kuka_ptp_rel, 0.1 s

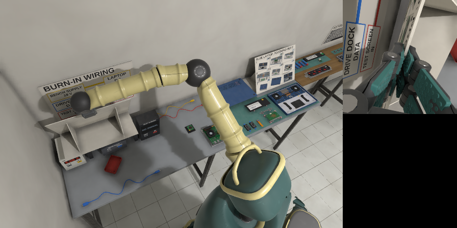R joints 131 17 59 84 101 82 -2, 870 -53 436, 39 -31 -87, -75 44 -49, 3. Torso joints 627. Base. Camera 175 324 1325, 32 -53 -79, -83 -55 3

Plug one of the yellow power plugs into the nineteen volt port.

PTP_REL {A1 -0.96, A2 0.18, A3 -0.29, A4 -1.51, A5 -0.45, A6 -0.78, A7 -1.46}
GRIP(0.0)
